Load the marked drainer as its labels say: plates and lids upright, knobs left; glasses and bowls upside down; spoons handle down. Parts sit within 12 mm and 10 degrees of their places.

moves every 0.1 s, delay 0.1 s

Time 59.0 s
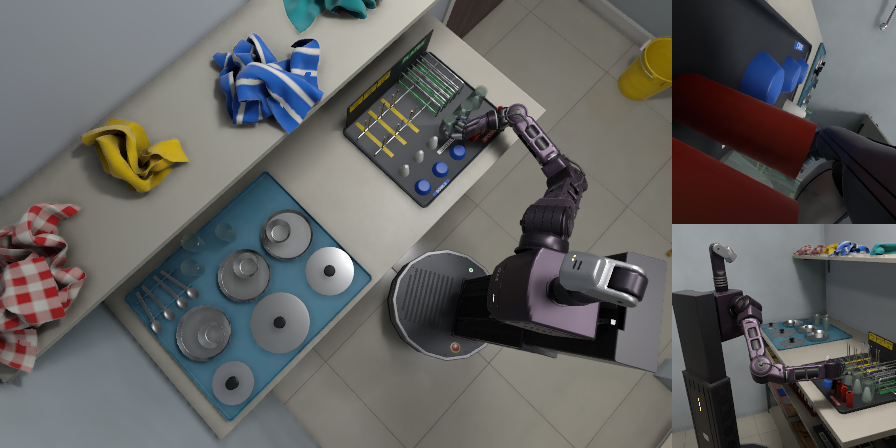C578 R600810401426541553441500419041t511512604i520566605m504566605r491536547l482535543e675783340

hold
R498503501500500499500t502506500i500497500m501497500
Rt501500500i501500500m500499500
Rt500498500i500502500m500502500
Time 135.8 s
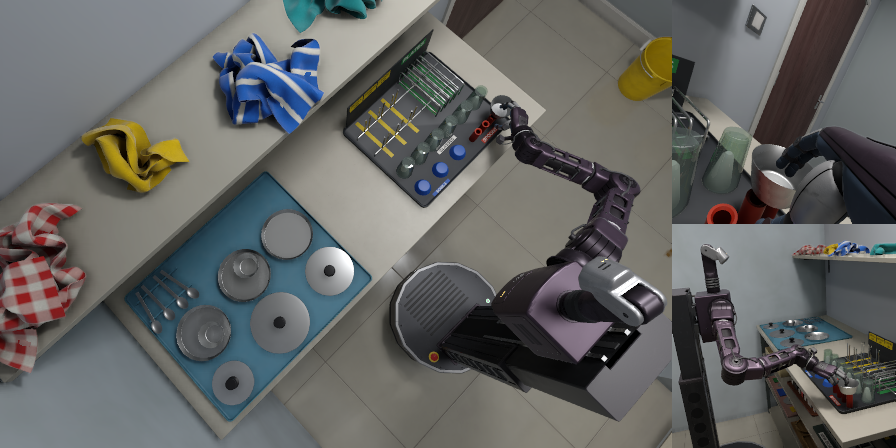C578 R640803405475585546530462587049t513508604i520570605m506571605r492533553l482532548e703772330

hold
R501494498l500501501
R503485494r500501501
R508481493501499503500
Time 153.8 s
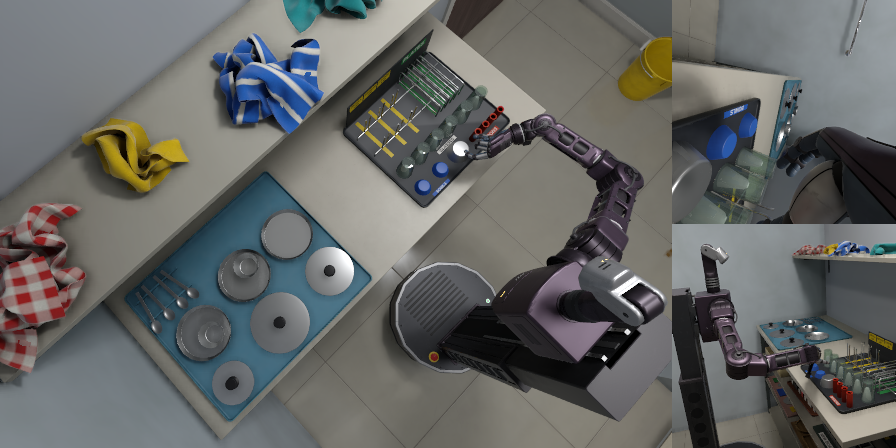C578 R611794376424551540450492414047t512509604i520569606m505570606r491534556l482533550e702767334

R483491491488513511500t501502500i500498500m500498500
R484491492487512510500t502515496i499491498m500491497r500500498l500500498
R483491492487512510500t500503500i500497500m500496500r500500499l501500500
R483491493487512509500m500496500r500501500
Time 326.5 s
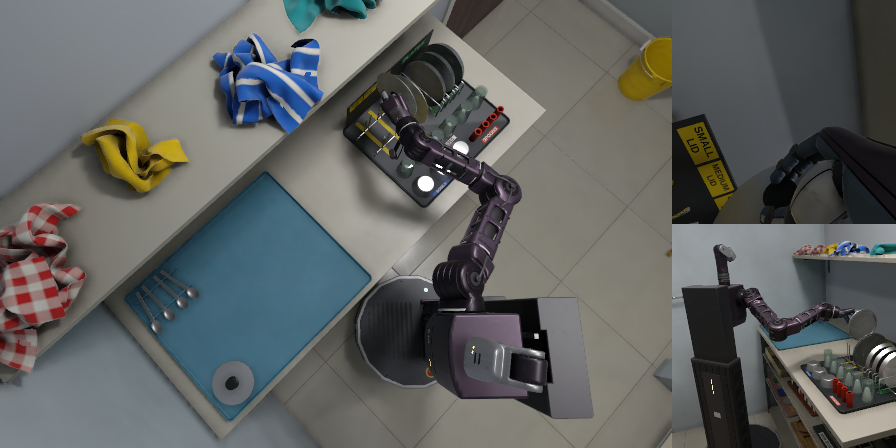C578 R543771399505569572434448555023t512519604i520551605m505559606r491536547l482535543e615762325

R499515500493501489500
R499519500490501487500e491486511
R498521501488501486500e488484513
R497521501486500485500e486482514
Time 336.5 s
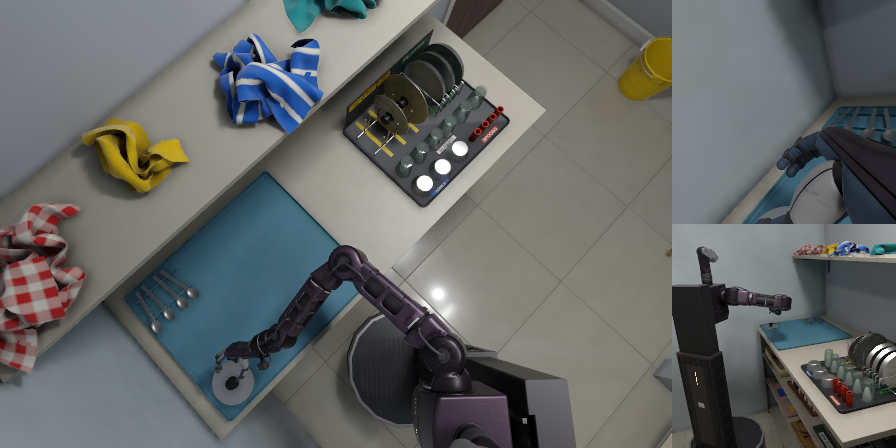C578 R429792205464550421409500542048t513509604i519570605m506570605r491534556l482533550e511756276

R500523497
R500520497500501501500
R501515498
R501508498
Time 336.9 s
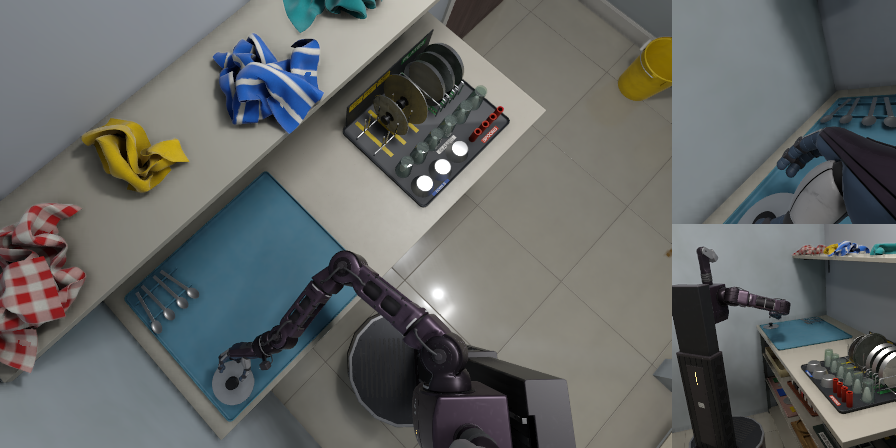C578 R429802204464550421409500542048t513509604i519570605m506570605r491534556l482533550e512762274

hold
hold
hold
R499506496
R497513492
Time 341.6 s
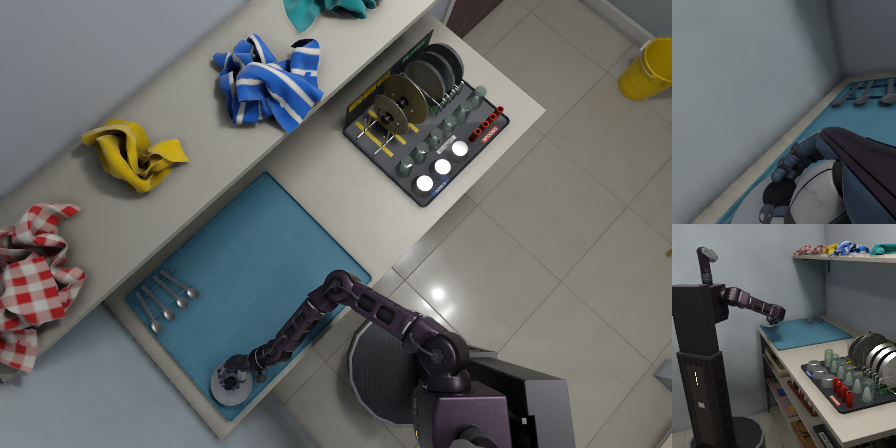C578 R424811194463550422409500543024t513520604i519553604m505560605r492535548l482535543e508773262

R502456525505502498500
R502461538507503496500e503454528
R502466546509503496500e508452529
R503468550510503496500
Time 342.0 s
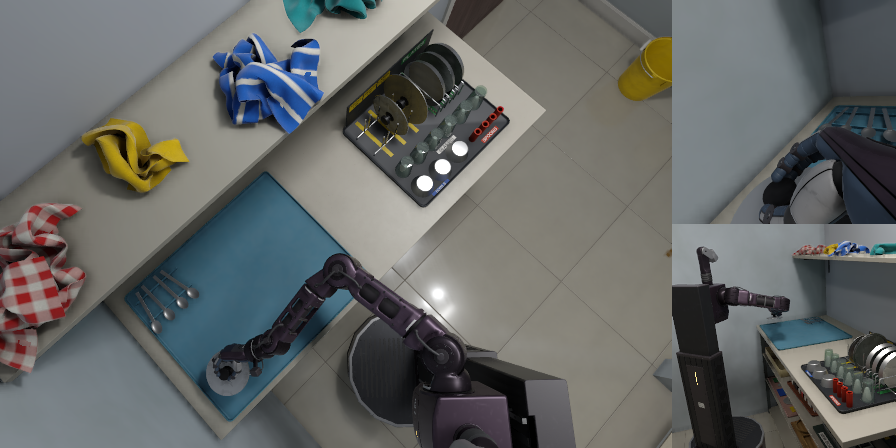C578 R424795206463557427411500545024t514520604i519553604m505560605r492536547l482535543e508758272

R504470552510503496500
R504471552510503495500
R505472552510504495500
R506473551510504496500
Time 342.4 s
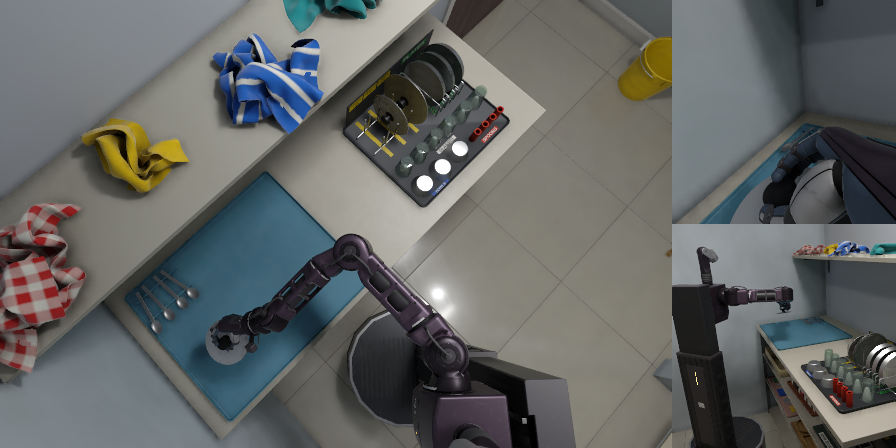C578 R425784228463569437413498549024t514520604i519553604m505560605r492536547l482535543e514742282

R507474551510503496500
R508475552511503495500e521476513
R510477553511504495500
R511478553511504496500
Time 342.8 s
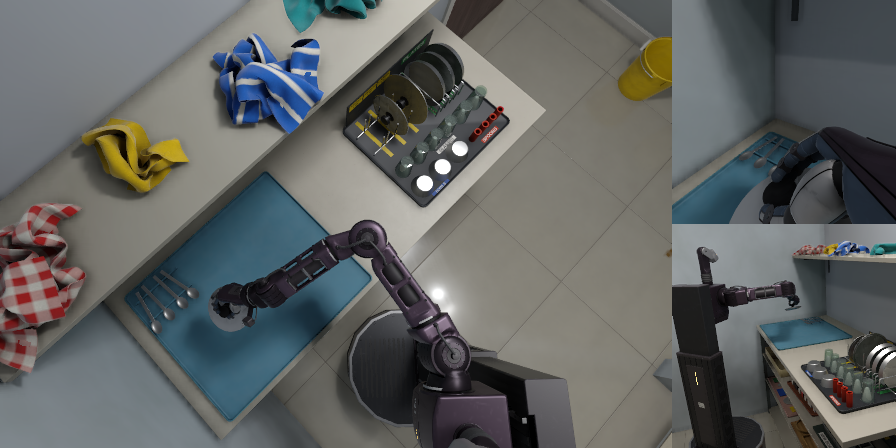C578 R428775249465579449415496553024t514520604i519553604m505560605r492536547l482535543e522732288

R513480552511504496500t500517495
R514480552511504495500
R515482553511504495500
R517484553511504495500
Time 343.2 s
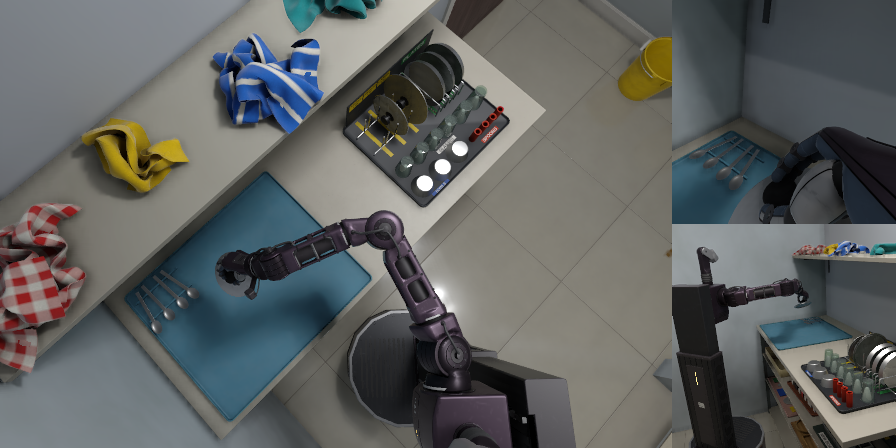C578 R432768269467586462418494556024t514520604i519553604m505560605r492536547l482535543e531729293

R520486552511504495500e520498508
R522487552511504495500t499516496i500497499m500487495e519498507
R523488551511504495500e518499506
R525491551511504495500
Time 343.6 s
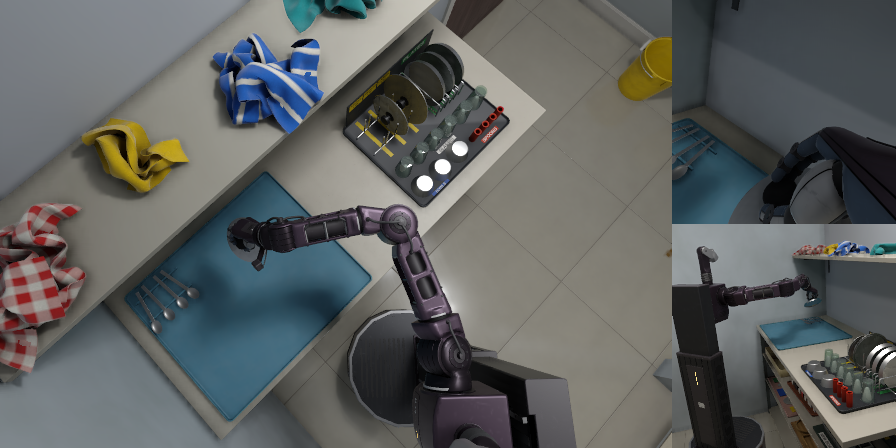C578 R441762294472594479421490560024t513520604i520553604m505560605r492536547l482535543e538728296

R527493549511504495500
R529495549511504495500
R531496547512504495500
R533497546512504495500
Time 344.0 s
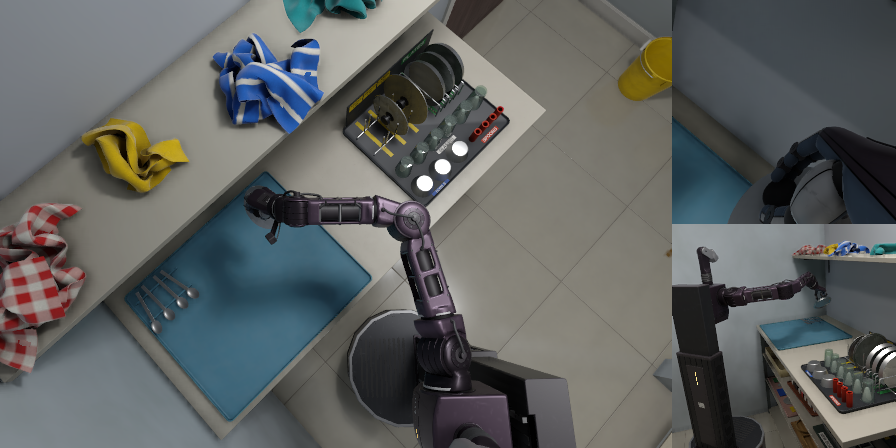C578 R451760315478597494423486562024t513520604i520553604m506560605r492536547l482535543e546730298

R535499545511504495500
R537501545511504495500
R538503542511504495500
R539504541511504495500
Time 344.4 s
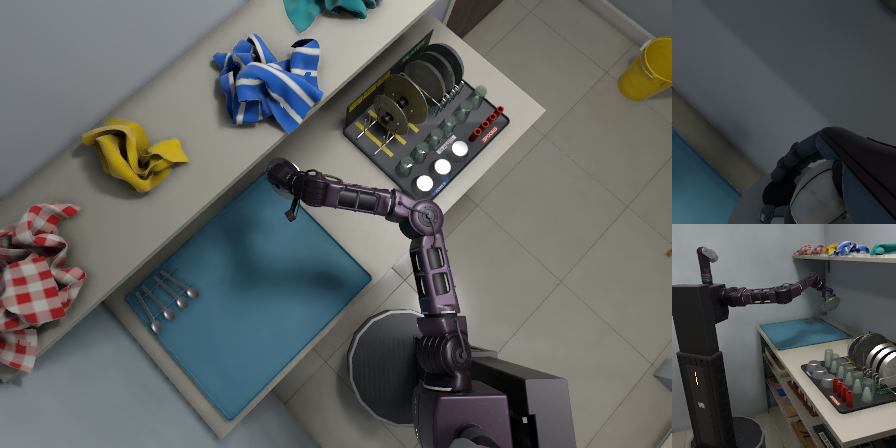C578 R466760334485598510425482564024t513520604i520553604m506560605r492536547l482535543e554734300

R540505540511504495500
R541506538511504495500
R542507537511504495500e522514499
R543508536511504495500e522517498
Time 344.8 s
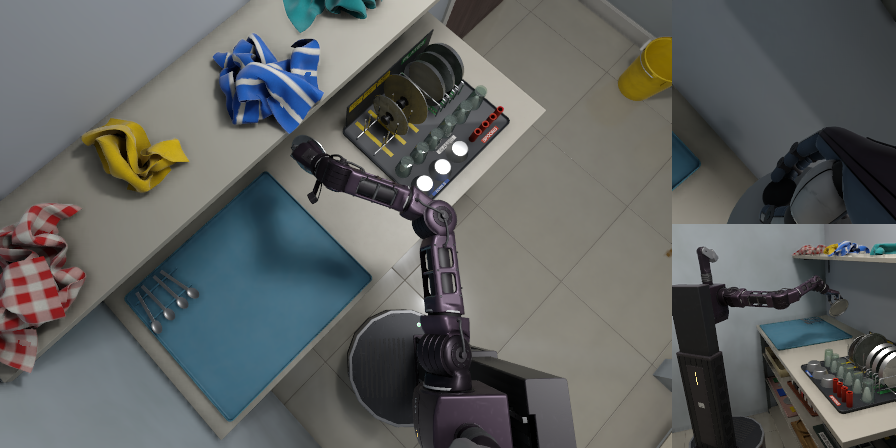C578 R482763351492596526428477565024t513520604i520553604m506560605r492536547l482535543e563739301

R544510534511504495500
R544511533511504495500
R545511533512504495500
R546512533511504494500
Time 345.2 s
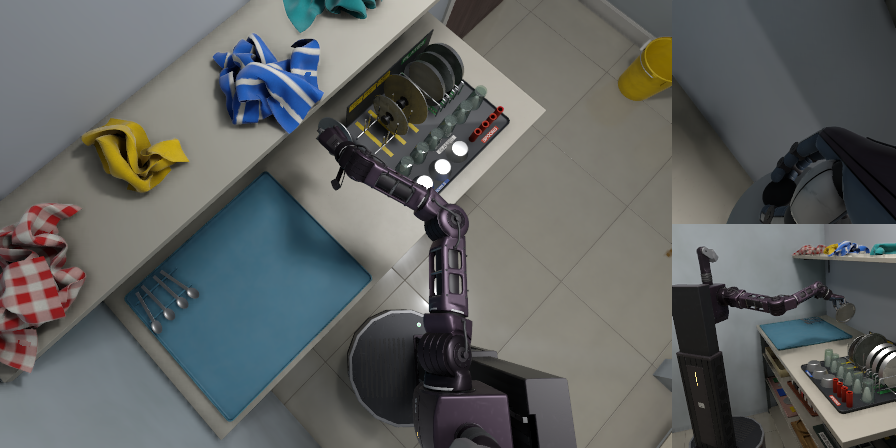C578 R498766365499592538429473565024t513520604i520553604m506560605r492536547l482535543e572745300

R546512531511504495500
R547512530511504495500e518511495
R544512527511504495500e515511495
R539511524509503495500t501517496i499498500m499486495e511508496
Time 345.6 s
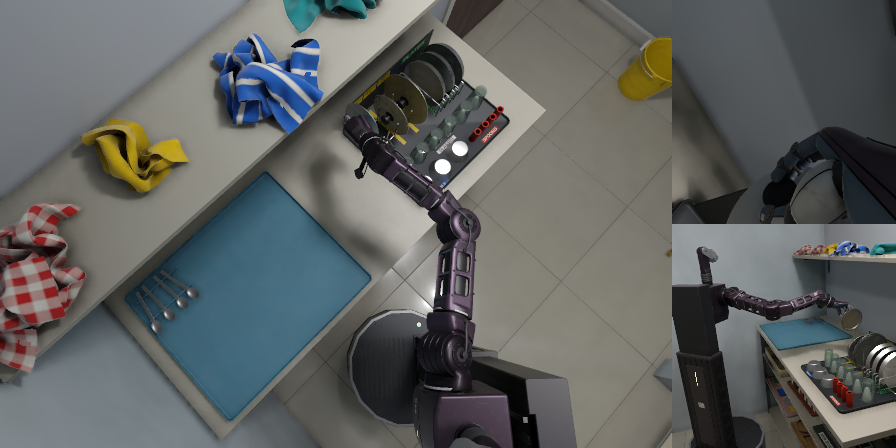C578 R517771379508585551431468564024t513520604i520553604m506560605r492536547l482535543e581749298

R529508518507502497500
R521505513505502498500
R510502506
R503500501502501499500
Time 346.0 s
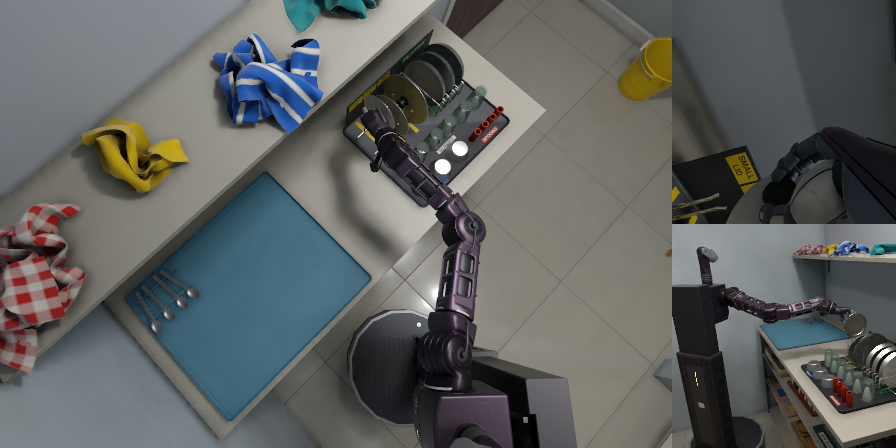C578 R531775388514579560431464563024t514520604i519553605m505560605r492536547l482535543e585752297

hold
hold
hold
Rt498516495m500486494
hold
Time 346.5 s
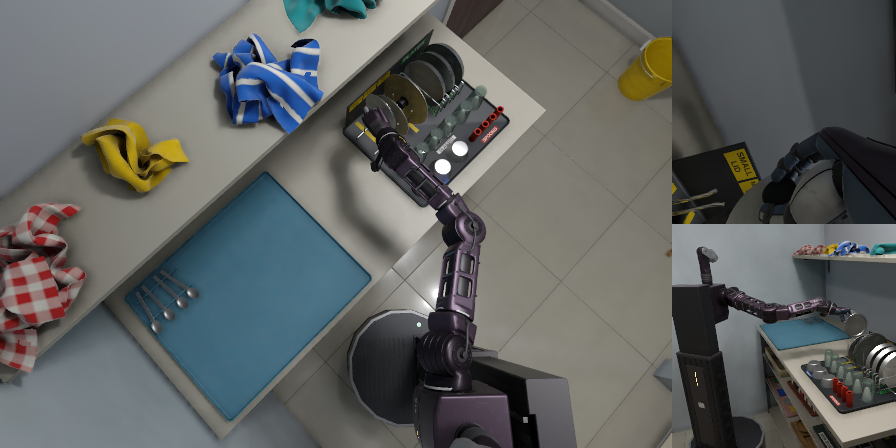C578 R531775388515578561432464563023t514521604i519553605m505560605r492536547l482535543e585752296

R498498498
hold
hold
R499499498
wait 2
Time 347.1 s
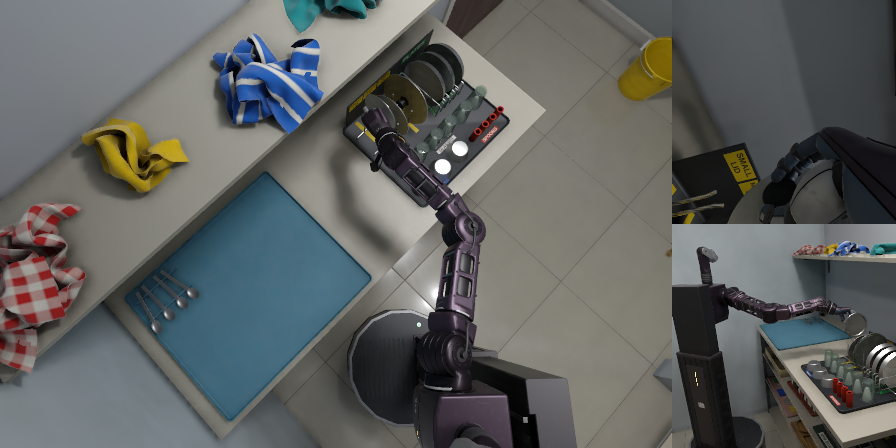C578 R531775388515578561432464563024t513520604i519553605m505560605r492536547l482535543e585752296

R501507499501498499500
R502516499501497498500
R502524499
R501527499
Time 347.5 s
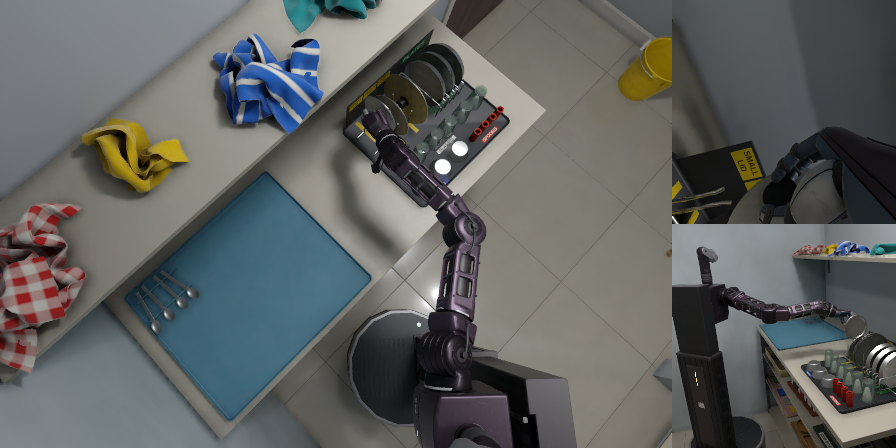C578 R531779388514577562429465561024t513520604i519553605m505560605r492536547l482535543e586752296

R500529498
R499529498
R499530498
R500530498e492516497
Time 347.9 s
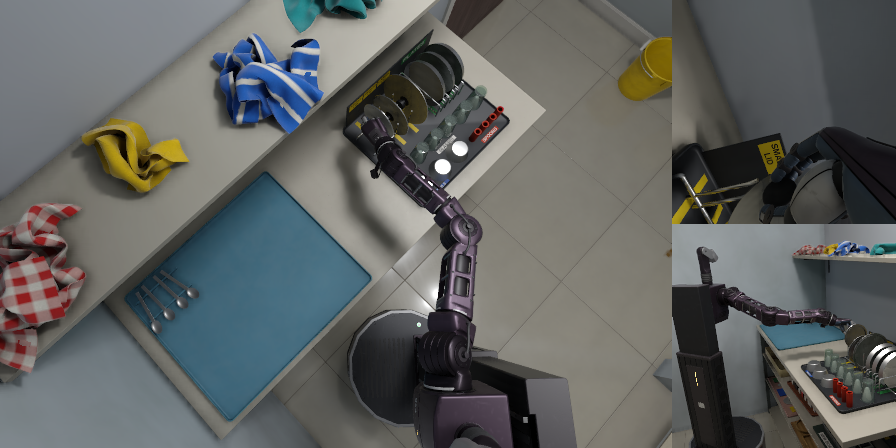C578 R531791388515577562429465561024t513520604i519553605m505560605r492536547l482535543e585756296

R500531498
R499529498
R499524498
R500518498
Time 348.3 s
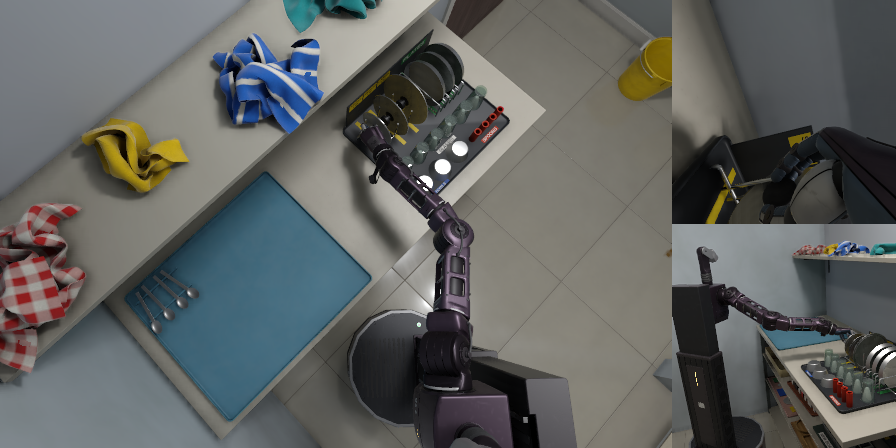C578 R531804388515577562429465561024t513520604i519553605m505560605r492536547l482535543e581763294

R500509498
hold
hold
hold
hold
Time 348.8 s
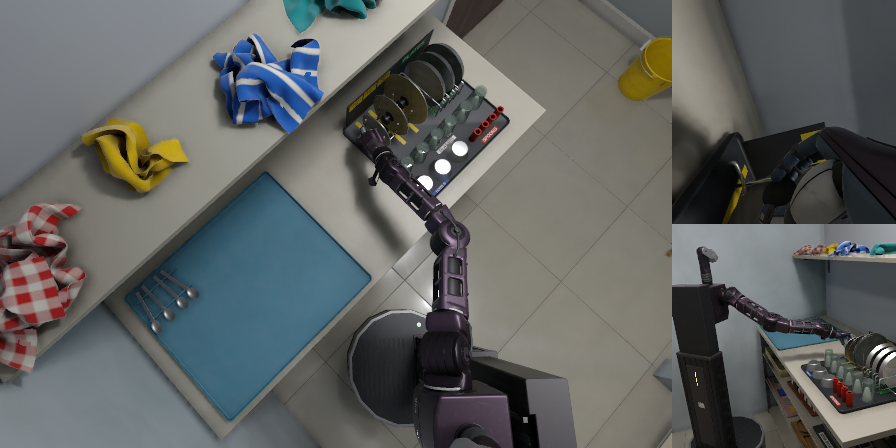C578 R531807388514578562429465561024t513520604i519553605m505560605r492536547l482535543e580765294

hold
R500498499
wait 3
Rt499508498i500499499m500493497
Rt499500500i500499500m500499500
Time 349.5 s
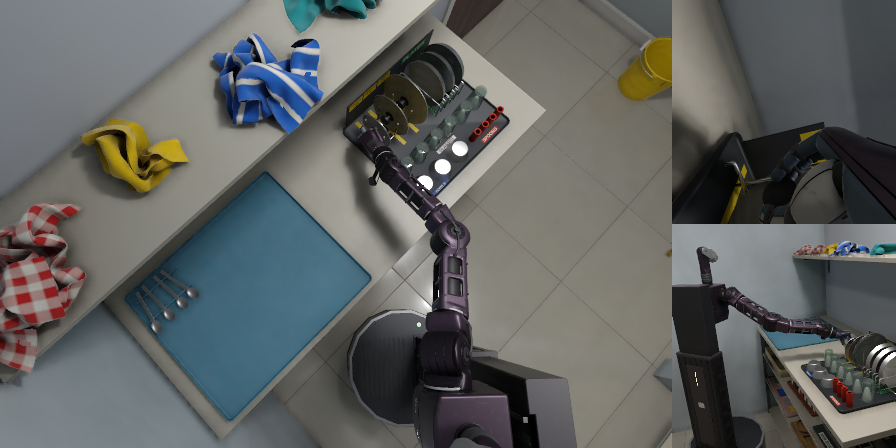C578 R532807388514578561429465561024t513520604i519553605m505560605r492536547l482535543e580765294

Rt500498500i500502500m500502500
Rt500496500i500505500m500504500
Rt500492500i500513501m500508500r500500501l500500501
Rt500493500i500514501m500507500r500497503l501498502
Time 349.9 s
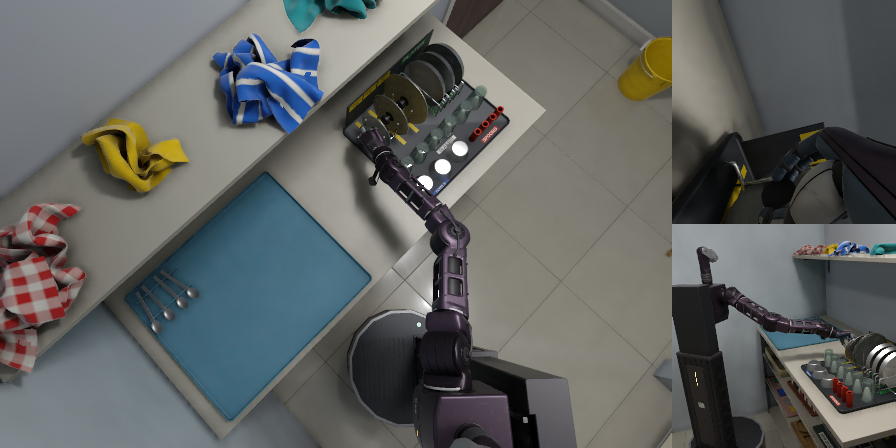C578 R531807388514577562429465561028t513518604i520554605m505562605r492536547l482535543e580765294

R500500498t500496500i500509501m500502500r500498505l500498504
Ri500503500r500499503l500499503
Rr500500502l500500502
Rr500501503l500501503
R499494497
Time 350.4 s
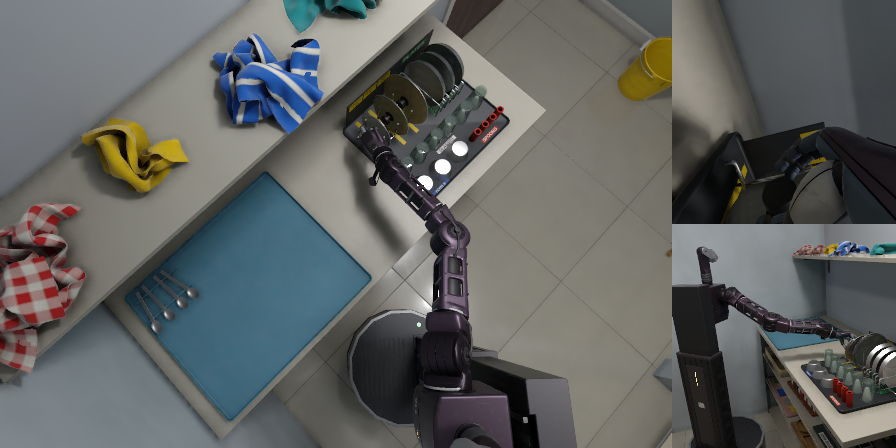C578 R532807388514577562429465561043t513512604i520567606m505567605r492534551l482533546e580765294

R499486495r500501503
R498476494r500500502l500500501
R498468493r500499502l501499501
R498463494
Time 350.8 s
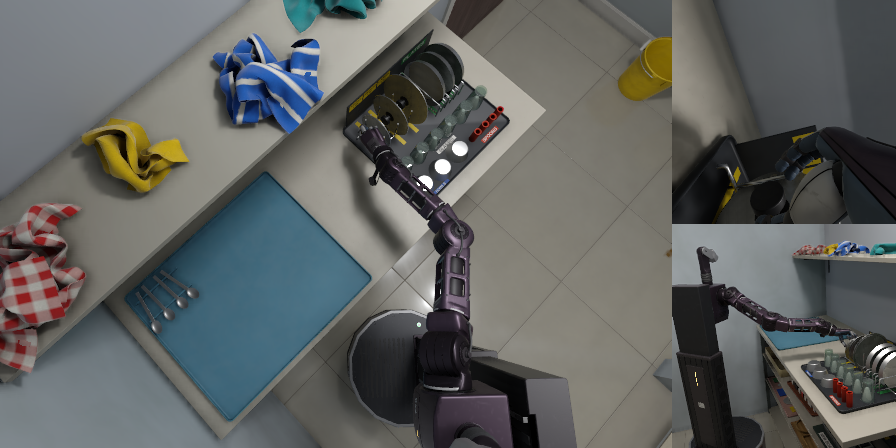C578 R531802387514578562429465561042t513512604i520567606m505567605r492535555l482534549e582763294

R499463495
R499468496
R499475497
R499484498
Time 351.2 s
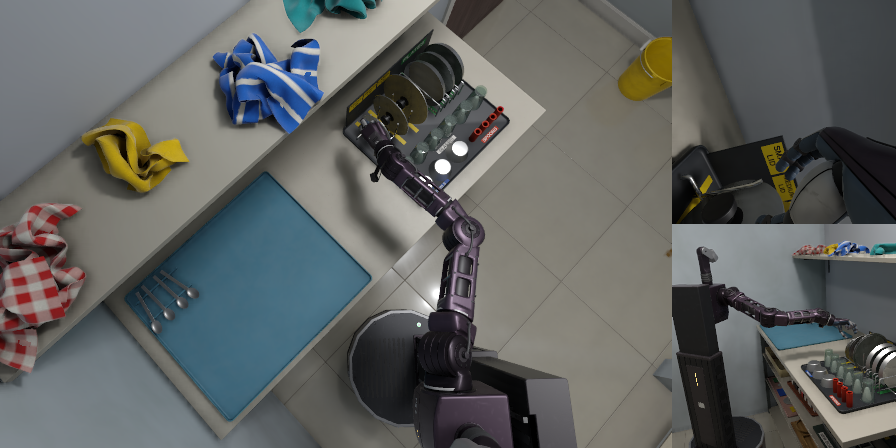C578 R531788385514578561429465561042t513512604i520567606m505567605r492534556l482533550e587757295

hold
hold
hold
hold
hold
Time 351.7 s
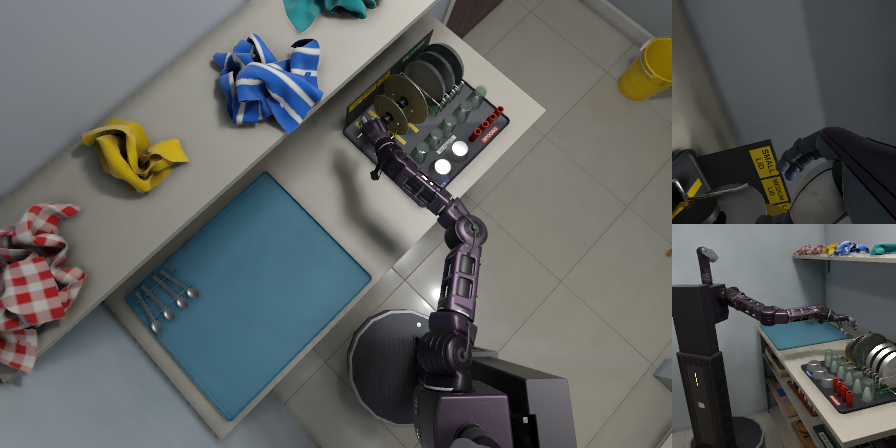C578 R531785385514578562429465561042t513512604i520567606m505567605r492534556l482533550e587755295

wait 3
Ri500501500
Rt500495501i499507501m499491496
Rt499487501i496515501m499478483
Rt500481500i495519499m499472468
Rt500483498i495515497m500480464
Ri496508497m501491474
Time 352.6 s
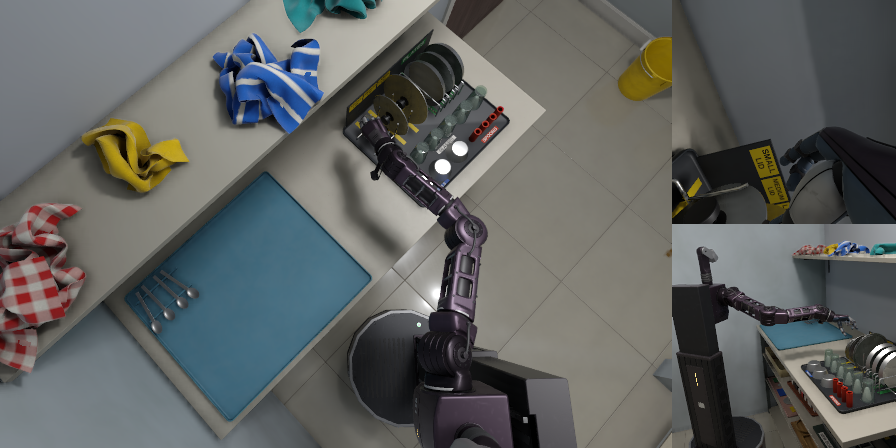C578 R531785385514577562429465561050t512500605i516581606m504545589r492534556l482533550e587755295

Rm501498488
Rm501499495
Rm500500498
hold
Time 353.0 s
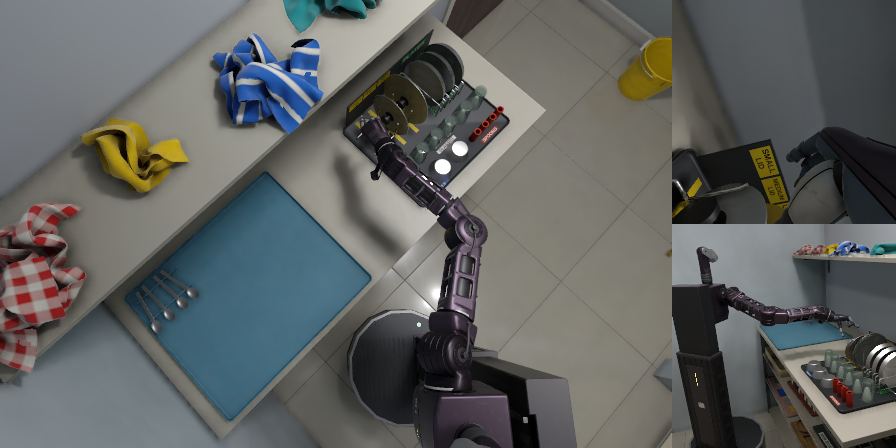C578 R531785385514577562429465561059t513490603i513586605m505536563r492534556l482533550e587755295

hold
R493498495499497499500t500508501i500492498
R485495491498493498500t500511497i500487492
R476491486497488497500t500513493i500487490e495490504
R470489483497485496500t500512488i500490488
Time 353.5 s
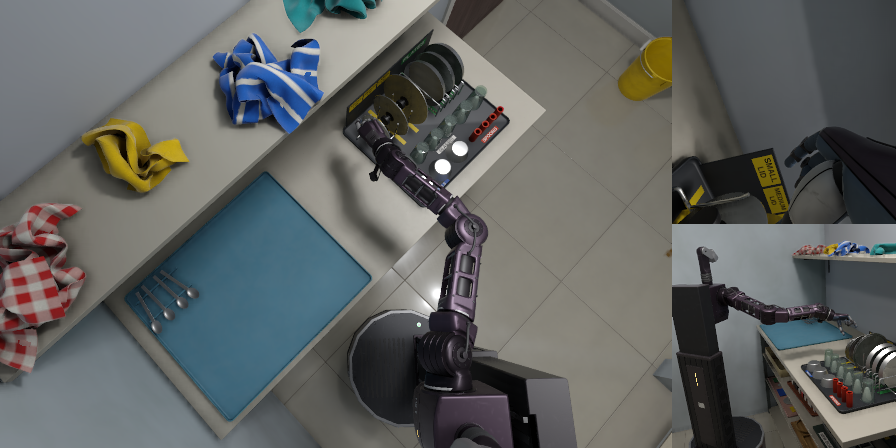C578 R527784383512578561425467557044t513499603i513575601m505537562r492534556l482533550e587754295

R466489481496483496500t500511489i501491493
R464489480495483495500t500512492i501490496
R463489478495482495500t501511497i501491499
R463490477495482495500t501510499
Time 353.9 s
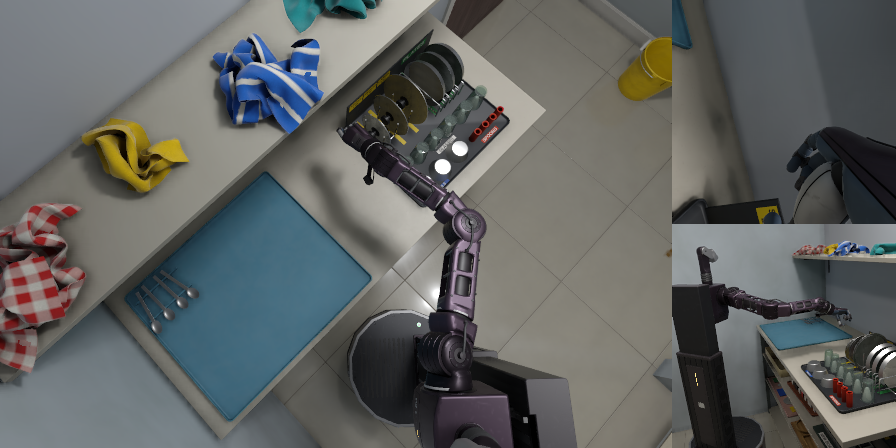C578 R514779376503581558412475540024t513513591i513563592m505537562r492534556l482533550e584748297

R464490476495482496500t501509500i500495500
R465490476495482496500t501505500
R466491475495481495500t500497499i501497499r500500499e480496503
R466491474495481495500t500498500i500497500r499500500
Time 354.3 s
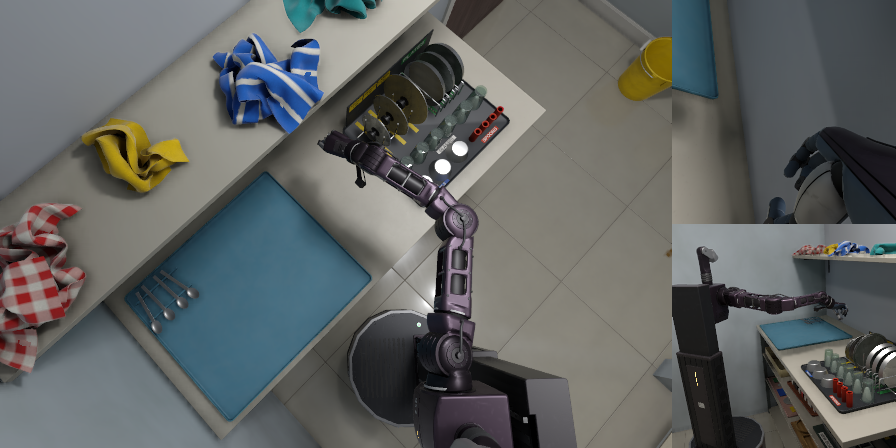C578 R499776367495585552403483518012t514523591i514558592m505537562r492534556l482533550e578743299

R467491473495482495500t500501500
R468490472495482495500
R469491471495482495500t500502499i500497499
R470491470495482495500t500505498i501494498m500500498r500500498l500500499
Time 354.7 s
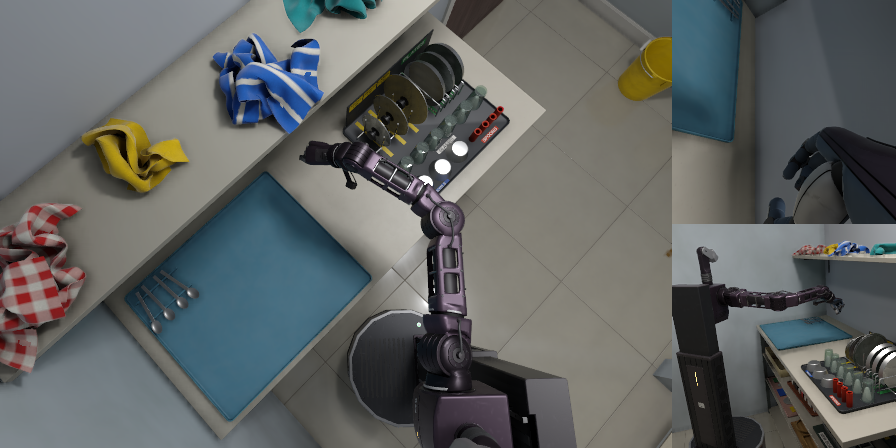C578 R486773356489589544401490494011t514522591i514555592m505537562r491534556l482533550e569740301

R471491469495482495500t500501500i500501500m500500501r501500500l500500501
R472491468495482495500i499502501m500500501
R473492468495482496500i499503501m500500501r500500501l500500501
R474492468495482496500i500501500
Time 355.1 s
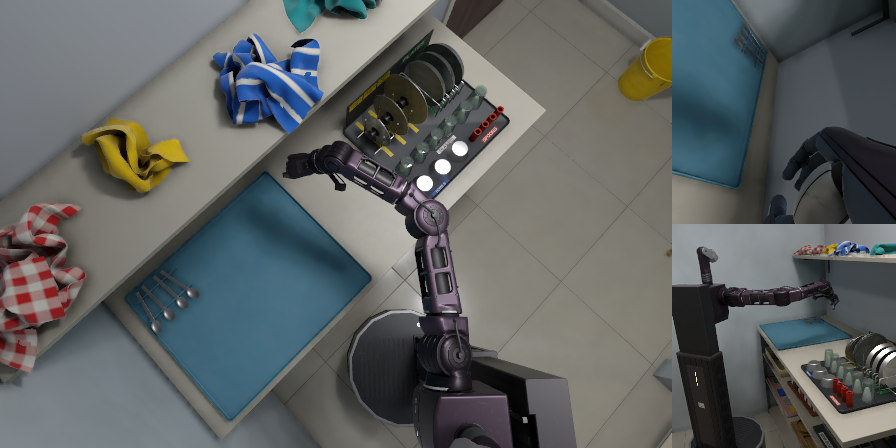C578 R476770345485592536404496473008t514524590i515554591m505536562r492534555l482533550e558736301

R474492467495482495500
R475492466495482495500
R477493468496484496500
R481493472496486496500
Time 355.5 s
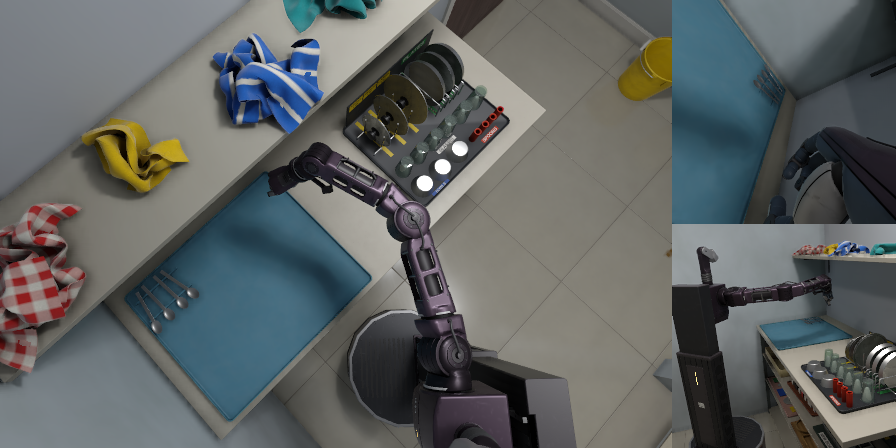C578 R464767331484596524415499447010t514524591i515555591m505537562r491534556l482533550e546732298

R486495478497489497500
R490496484498492498500
R495498491
hold
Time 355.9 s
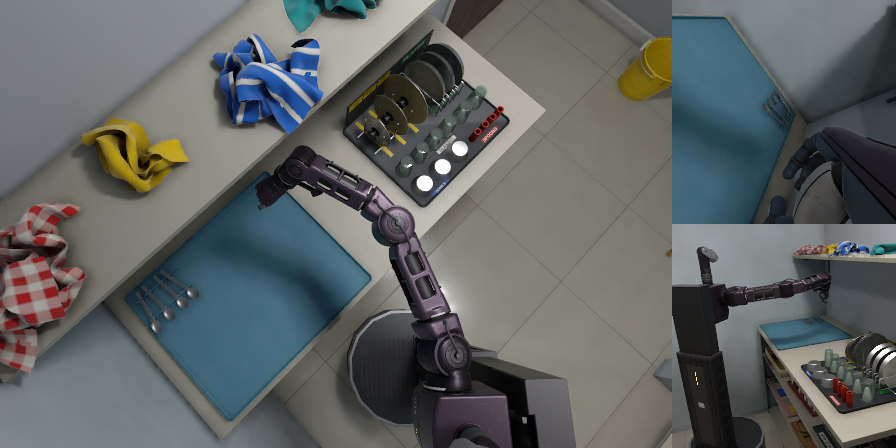C578 R459765323484597519423500436010t514524591i515555591m505537562r491534556l482533550e537730295

hold
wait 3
R502499499
hold
hold
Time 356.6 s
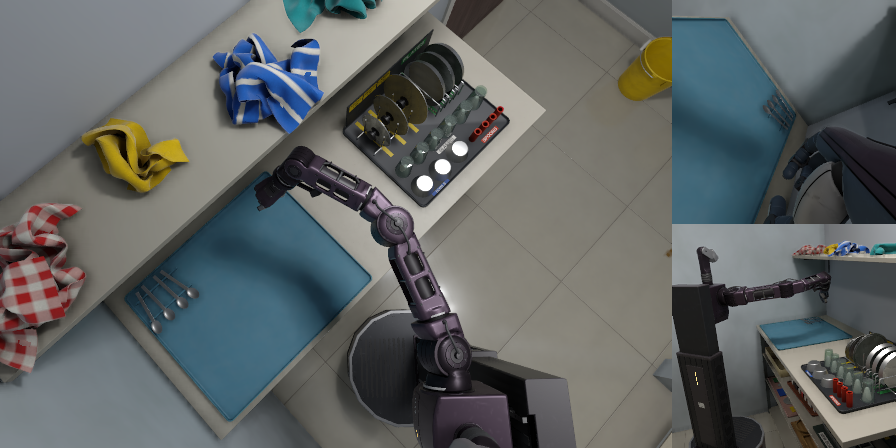C578 R458765323484597519423500436010t514524591i515555591m505537562r491534556l482533550e536730295

hold
B501500501
B508500508
B520502520
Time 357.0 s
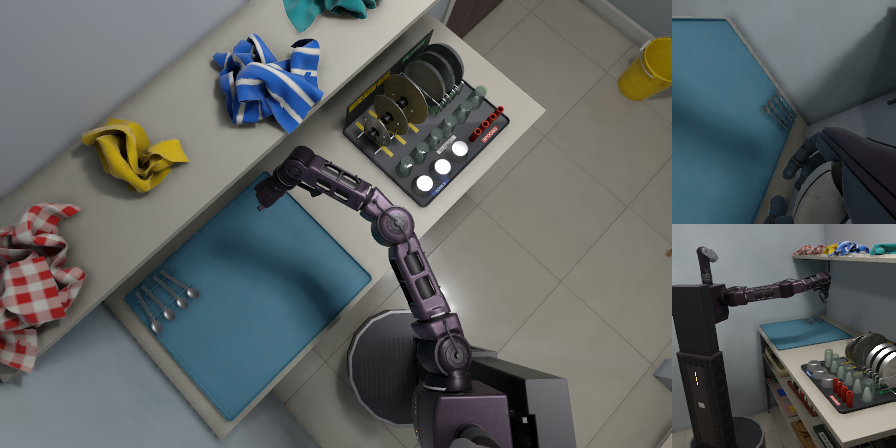C578 R458765323484597518423500436010t514524591i515555591m505537562r491534556l482533550e536730295

B534504533
B547506544
B554507552
B557507556
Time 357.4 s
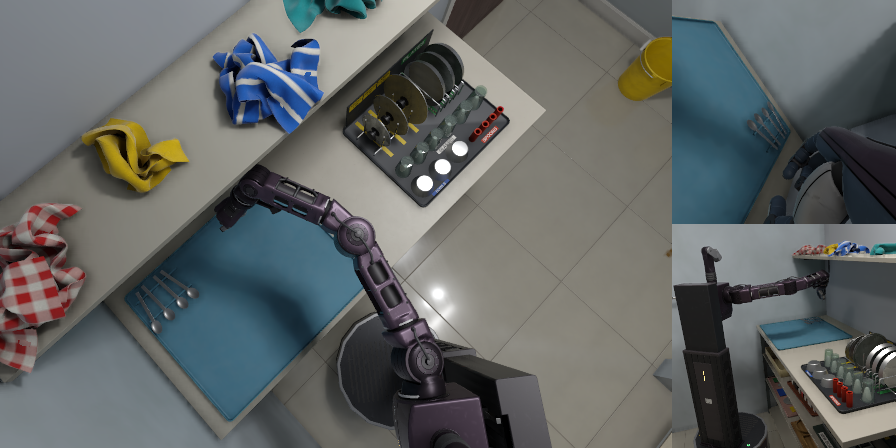C578 R434765309482597517430499429010t514524591i515555591m505537562r491534556l482533550e512730288

B555507553
B550507548
R503498499500500500500 B540505539
B528503528
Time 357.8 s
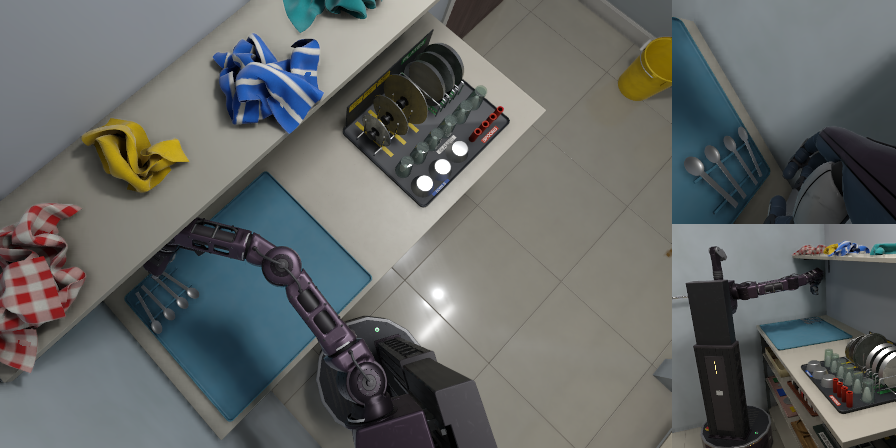C578 R386766275480597514443500418010t514524591i515555591m505537562r491534556l482533550e473730271

B514502514
hold
hold
hold
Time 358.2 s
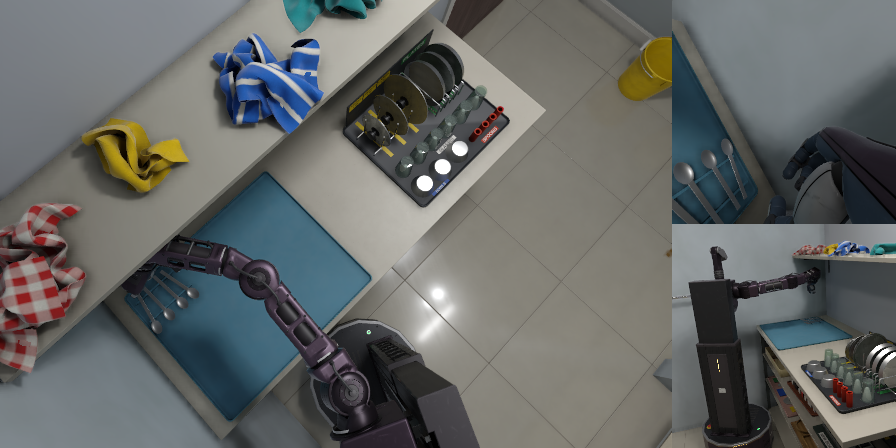C578 R379765267480597513446500416010t514524591i515555591m505537562r491534556l482533550e461730264

hold
hold
hold
hold
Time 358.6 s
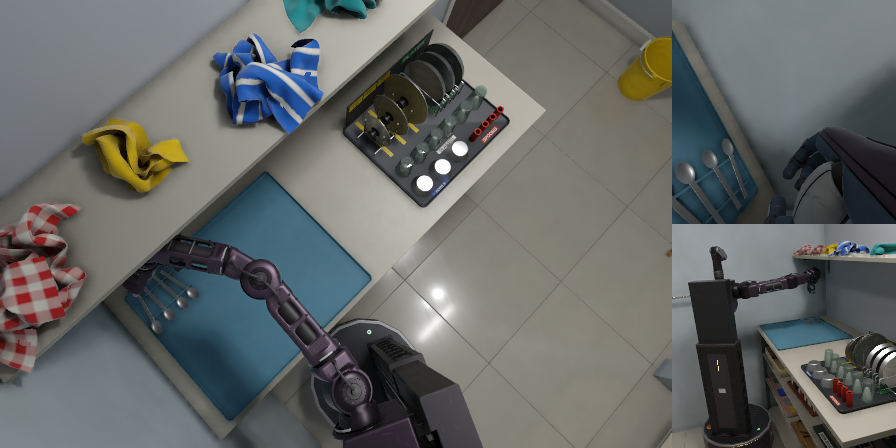C578 R378765267480597513446500416010t514524591i515555591m505537562r491534556l482533550e461730264

hold
R502499499
hold
hold
R501502499
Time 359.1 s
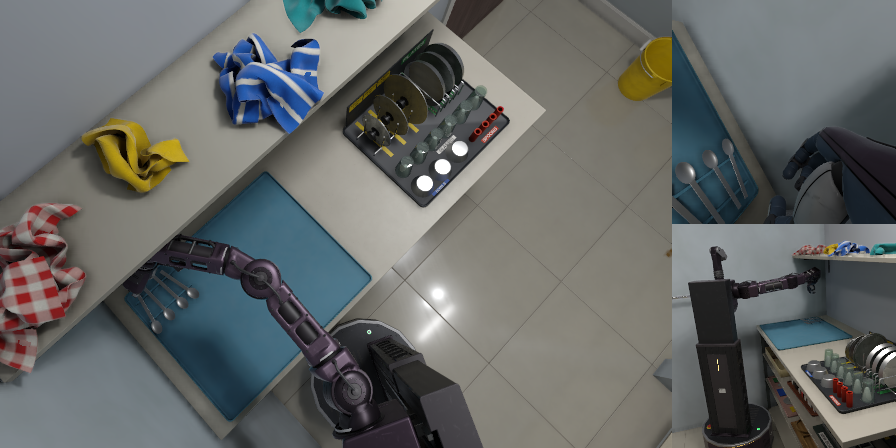C578 R379765267480597513446500416010t514524591i515555591m505537562r491534556l482533550e461730264

R501507499e499508499
R501514499e499516499
R501521499e499521499
R501527499e500524500
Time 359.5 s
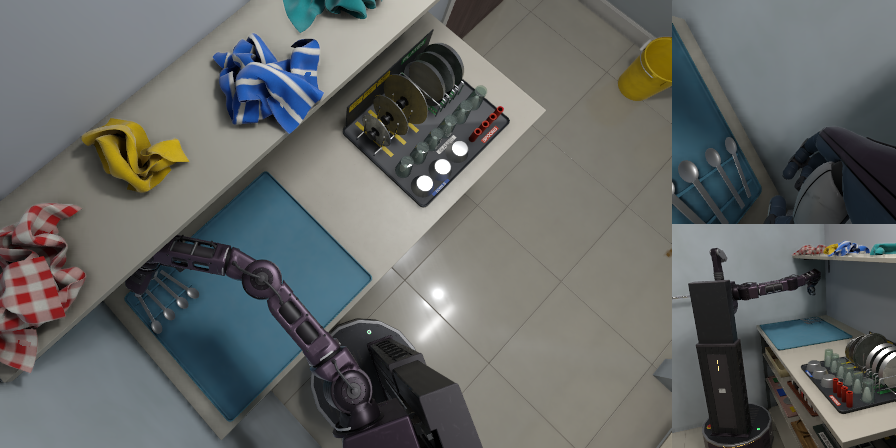C578 R379769267480597513446500416010t514524591i515555591m505537562r491534556l482533550e461733264

R501527498e500525500
R501525498e499525499
R501522499e499525499
R501519499e499522499
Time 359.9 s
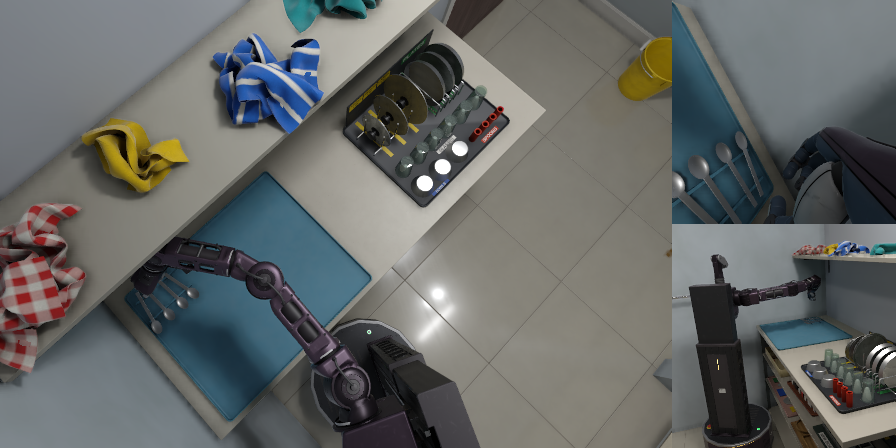C578 R378780267480597513446500416010t514524591i515555591m505537562r491534556l482533550e461742264

R502518499e500519500
R502518499e500519500
R501519499e499520499
R501519499e499520499
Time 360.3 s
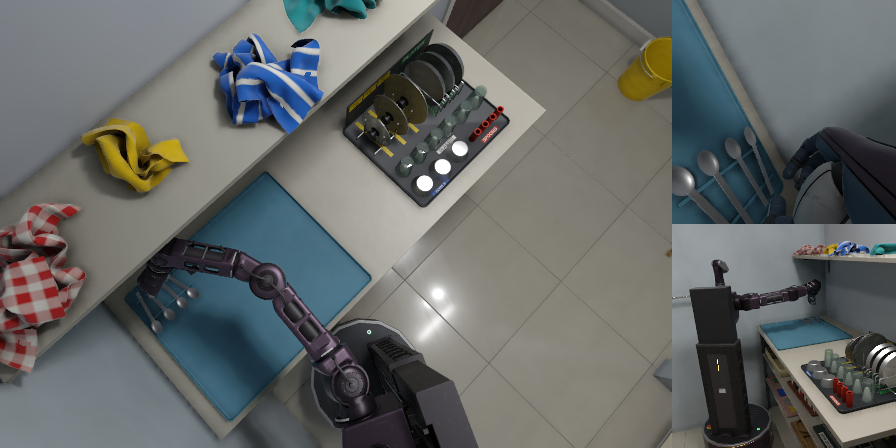C578 R379788267480597513446500416010t514524591i515555591m505537562r491534556l482533550e461751264

R501520499e499521499
R501520499e499522499
R501516499e498520498
R501510499e499514498
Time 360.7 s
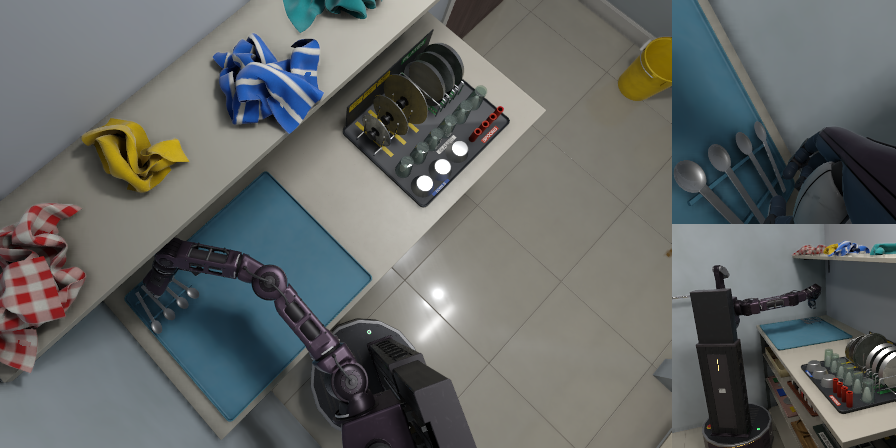C578 R379795267480597513446500416010t514524591i515555591m505537562r491534556l482533550e461759264

hold
R501499498
hold
hold
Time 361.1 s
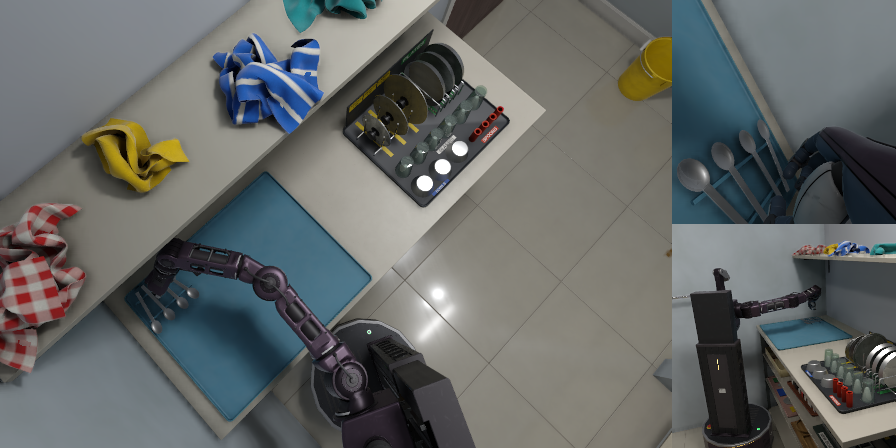C578 R379798267480597513446500416010t514524591i515555591m505537562r491534556l482533550e461762264

hold
R502508499
R502517499
R502524499
R502526498
